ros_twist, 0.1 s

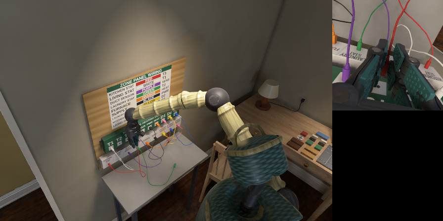R 734 266 271, 1 1 -100, -36 93 1, 12. Camera -235 454 1332, 72 -29 -63, -34 -94 5

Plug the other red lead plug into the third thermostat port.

twist: {linear: {x: 0.015, y: 0.012, z: -0.002}, angular: {x: 0.00, y: 0.00, z: 0.00}}
gripper: {position: 0.000}
